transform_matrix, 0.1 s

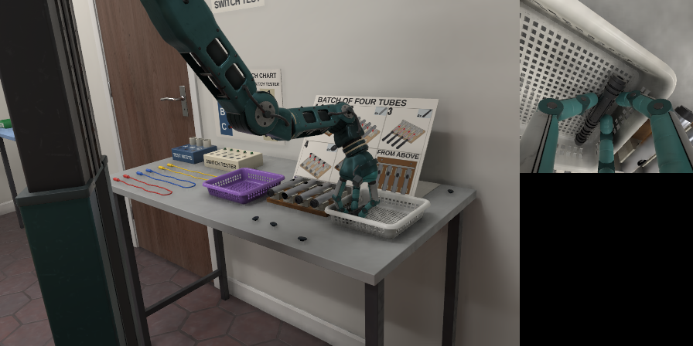R 504 156 22, -7 11 -99, -56 82 13, 30, tips 0 -23 152, 20 12 152, -20 12 152. Base. Camera 90 -818 458, 17 94 -29, 98 -20 -8
matrix: -0.827 -0.558 -0.072 0.504 -0.563 0.819 0.109 0.156 -0.002 0.130 -0.991 0.022; gripper: 0.030; thumb: 0.000 -0.023 0.152; index: 0.020 0.012 0.152; middle: -0.020 0.012 0.152
base: 0.000 0.000 0.000

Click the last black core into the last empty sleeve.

matrix: -0.822 -0.565 -0.073 0.504 -0.570 0.814 0.108 0.156 -0.002 0.130 -0.991 0.022; gripper: 0.021; thumb: 0.000 -0.020 0.151; index: 0.015 0.009 0.150; middle: -0.015 0.009 0.150
